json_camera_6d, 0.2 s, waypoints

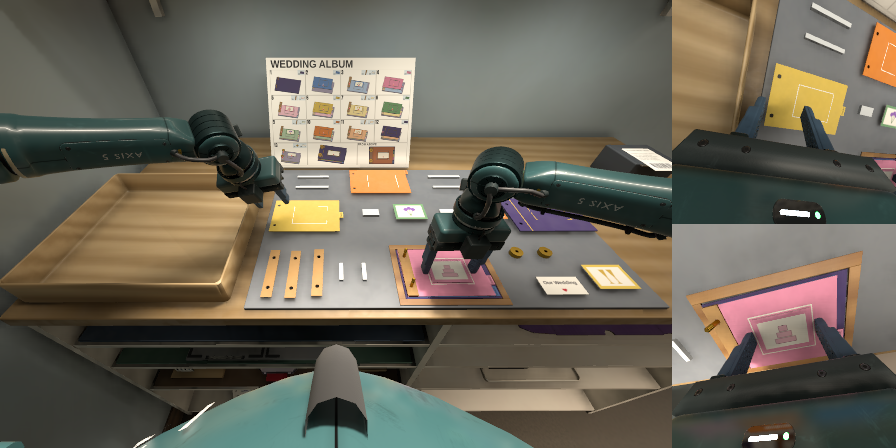R 220 82 506, 0 72 70, 100 -1 1, 82. L -140 -53 574, 18 35 92, 98 -14 -13, 50. Base. Head 0 44. Camera 439, 0 -72 -69
{"right": {"position": [0.220, 0.082, 0.506], "rotation": [-0.015, -0.696, 0.718, 1.000, -0.010, 0.011], "gripper": 0.082}, "left": {"position": [-0.140, -0.053, 0.574], "rotation": [-0.087, -0.927, 0.365, 0.980, -0.145, -0.135], "gripper": 0.050}, "base": [0.000, 0.000, 0.000], "head": [0.001, 0.766]}

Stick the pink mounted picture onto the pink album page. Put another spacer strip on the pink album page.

{"right": {"position": [0.220, 0.077, 0.502], "rotation": [-0.015, -0.697, 0.717, 1.000, -0.010, 0.011], "gripper": 0.046}, "left": {"position": [-0.140, -0.053, 0.574], "rotation": [-0.087, -0.927, 0.365, 0.980, -0.145, -0.135], "gripper": 0.050}, "base": [0.000, 0.000, 0.000], "head": [-0.002, 0.767]}
